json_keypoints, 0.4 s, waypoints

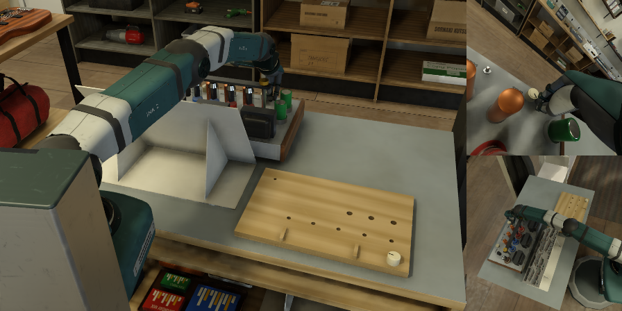R 811 -266 87, 0 0 -100, 94 -35 0, 0, tips 15 41 124, 24 50 125, 6 50 125. Base. Camera -436 -345 767, 80 13 -59, 14 -99 -3
{"arm": {"points": [811.4, -265.9, 207.2, 801.9, -262.5, 87.2, 820.6, -269.5, 87.2], "thumb": [15.1, 41.5, 124.4], "index": [23.9, 49.9, 124.9], "middle": [6.3, 50.4, 125.3]}, "base": [0.0, 0.0, 0.000]}

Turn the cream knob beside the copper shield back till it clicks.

{"arm": {"points": [804.0, -263.8, 207.6, 794.5, -260.4, 87.6, 813.3, -267.4, 87.6], "thumb": [15.0, 44.5, 123.5], "index": [23.5, 48.5, 124.4], "middle": [6.1, 48.7, 124.4]}, "base": [0.0, 0.0, 0.001]}
